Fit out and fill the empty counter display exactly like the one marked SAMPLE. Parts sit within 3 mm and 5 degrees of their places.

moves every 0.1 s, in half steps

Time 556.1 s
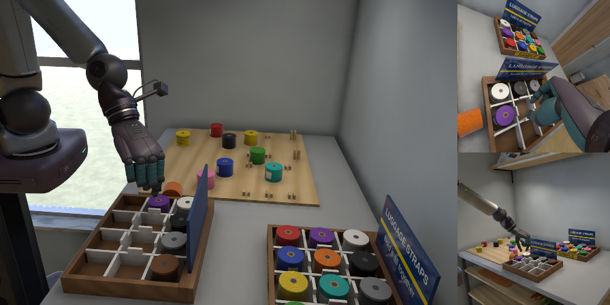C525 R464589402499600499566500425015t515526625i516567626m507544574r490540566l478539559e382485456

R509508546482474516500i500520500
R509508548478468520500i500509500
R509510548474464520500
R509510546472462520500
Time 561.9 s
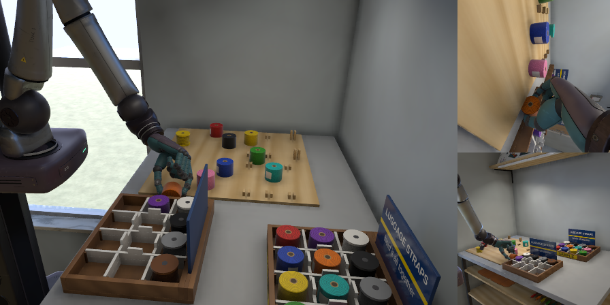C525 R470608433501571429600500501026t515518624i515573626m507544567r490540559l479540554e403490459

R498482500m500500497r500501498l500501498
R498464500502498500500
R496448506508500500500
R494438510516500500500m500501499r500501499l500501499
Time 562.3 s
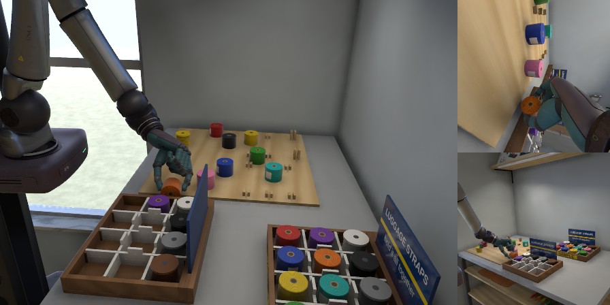C525 R469604433501571430600500502026t515518624i515573626m507544564r490541557l478541552e398488459

R492448514528500502500
R492462516538500501500
R492476516546500501500t500514498r499501499
R494484516550500501500
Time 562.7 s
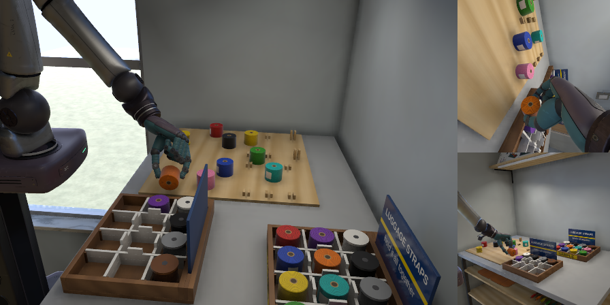C525 R468598436500582443600501501026t515518624i515573626m507545563r490542556l478542551e385485461

R496488514546500501500
R496490514542500501500
R496492510538500499500
R496494510534500500500
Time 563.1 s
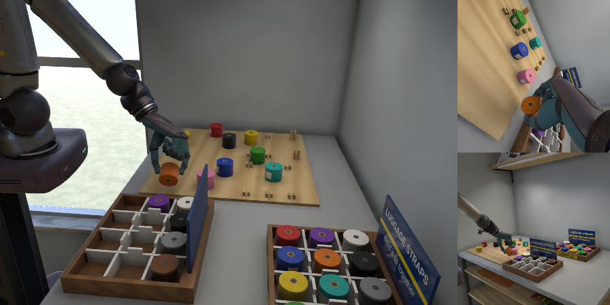C525 R467597439499593464600501502026t515518624i515573626m507545563r489543556l478542551e379484462

R498494506528500498500
R498496506526500500500
R498496506526500500500
R498498506530500500500
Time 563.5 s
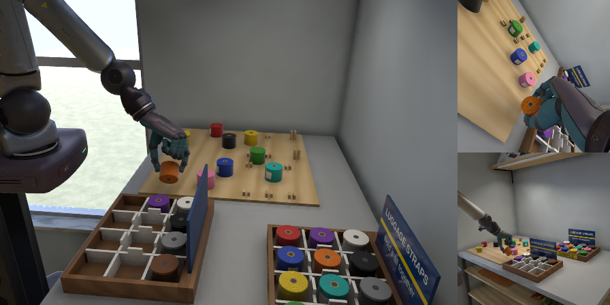C525 R467597440500598478600501501026t514518624i515573626m507545563r489543556l478542551e377484460

R496498508534500502500
R496498510538500501500
R496496512544500501500
R496496514548500499500
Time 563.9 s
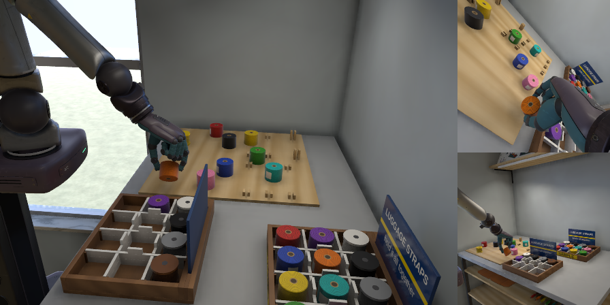C525 R467597443499600497600501501026t514518624i515573626m507545563r489543556l478542551e376485452

R496496514550500499500
R494498514552500499500
R494500514552500499500
R494502514552500501500
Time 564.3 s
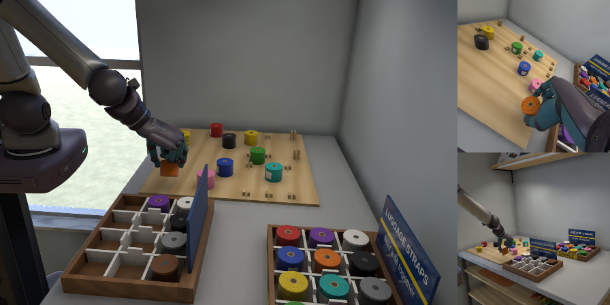C525 R466597446499597524600500502026t514518624i515573626m507545563r489543556l478542551e374488437

R494502514552500501500
R492504514552500501500
R492506514552500501500
R492512514550500501500
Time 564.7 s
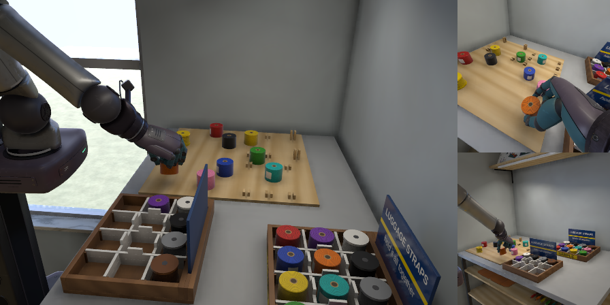C525 R465597449499587549600500502026t514518624i515573626m507545563r489543556l478542551e371496420

R492518518550500501500
R492526518544500501500
R494532514530500502500
R496530508
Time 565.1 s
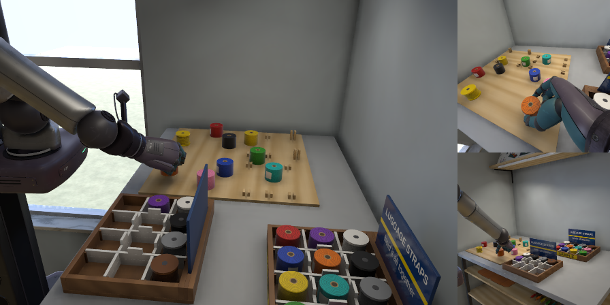C525 R464600453499572569600500502026t514518624i515573626m507545563r489543556l478542551e371507405

R498522504
hold
hold
hold
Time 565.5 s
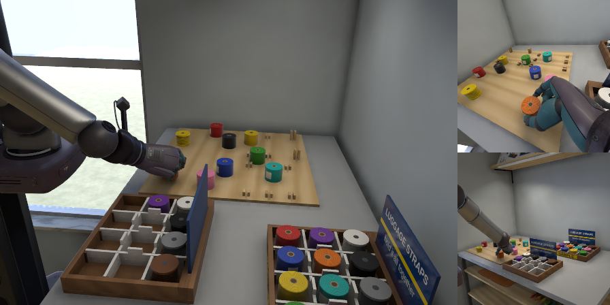C525 R464603453499571571600500502026t514518624i515573626m507545563r489543556l478542551e372511401

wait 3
R500498502
hold
hold
R498500502
R498504502
R498506502
R498508502
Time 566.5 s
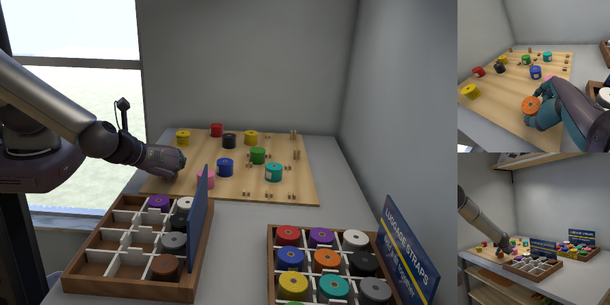C525 R464603453499571571600500502026t514518624i515573626m507545563r489543556l478542551e372511401

R498508500
R498510500
R500508500
R500506500
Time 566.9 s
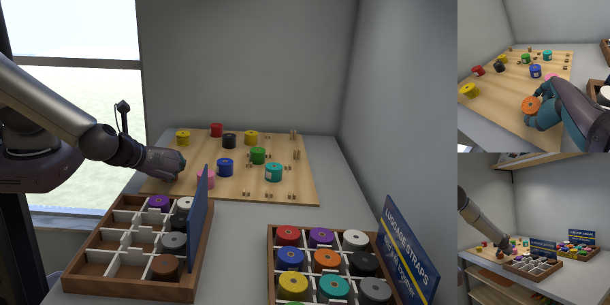C525 R464604453499571571600500502026t514518624i515573626m507545563r489543556l478542551e373512400

hold
hold
R500498502
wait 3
R498500500
hold
Rt500508499i501492499
Rt500501500i500499500
Rt500498500i500502500
Rt500496500i500503500
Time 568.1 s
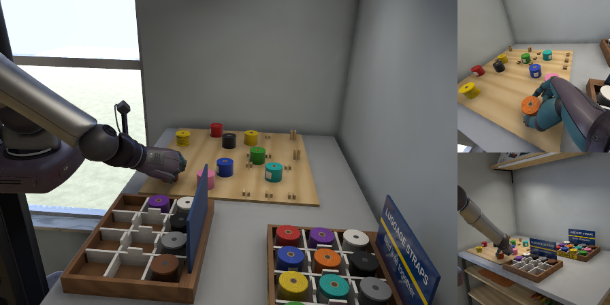C525 R464605453499571571600500502029t515516625i515576626m507545563r489543556l478542551e373512400

Rt500492500i500508500m500500502r500499501l500499501
Rt500491500i500510500m500499505r500499502l500500503
Rt500495500i500507500m500500506r500498506l500499504
Rm500500506r500499504l501498506
